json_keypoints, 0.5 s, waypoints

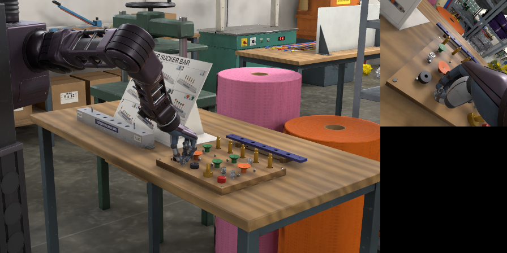R 253 -426 42, 0 0 -100, 90 -44 0, 7, tips 13 28 104, 20 47 106, 5 49 105, -8 34 51, -18 33 46. Base. Camera -1039 -1154 550, 85 46 -27, 48 -88 0
{"arm": {"points": [253.6, -425.9, 161.6, 241.1, -420.0, 41.7, 265.7, -431.9, 41.6], "thumb": [12.6, 28.3, 104.2], "index": [20.4, 47.0, 105.9], "middle": [4.7, 49.3, 105.2], "ring": [-8.3, 33.6, 51.1], "little": [-17.8, 32.9, 45.7]}, "base": [0.0, 0.0, 0.000]}

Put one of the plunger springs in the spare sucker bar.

{"arm": {"points": [257.9, -423.5, 184.3, 248.7, -418.9, 64.3, 266.7, -427.6, 64.3], "thumb": [13.4, 36.5, 101.6], "index": [19.2, 42.5, 104.4], "middle": [5.5, 45.9, 104.3], "ring": [-8.2, 34.6, 48.4], "little": [-17.7, 33.7, 44.6]}, "base": [-0.1, -0.1, 0.000]}
